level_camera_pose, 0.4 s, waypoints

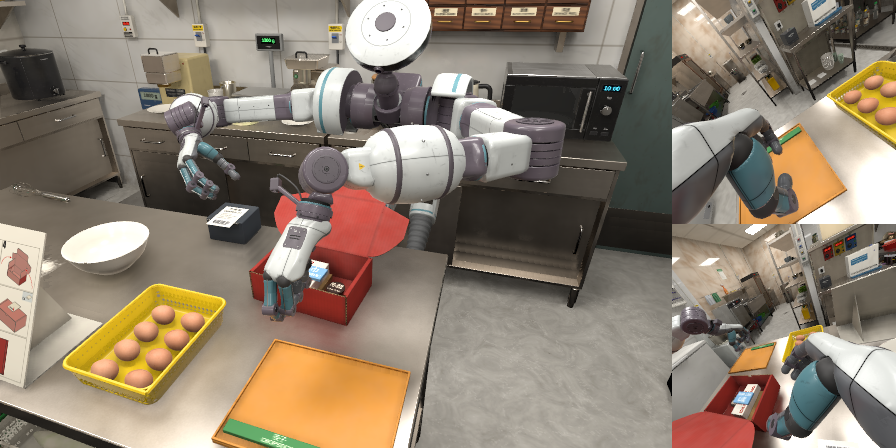R -306 439 1023, 75 59 -30, -39 3 -92, 72, tips 22 12 153, 30 105 154, 5 104 155. L -93 513 608, 0 100 2, 37 -2 93, 21, tips 24 -29 133, 25 -87 135, 8 -54 93. Base. Camera 1464, -1 49 87, 100 2 0
R424610506575559470461503408072t500500500i500500500m500500500 L477628402500600502537498593021t500500500i500500500m500500500 B500500500

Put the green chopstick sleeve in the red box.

Ri500501500m501500500 L474642362499600500534500594021i500501500m500501499
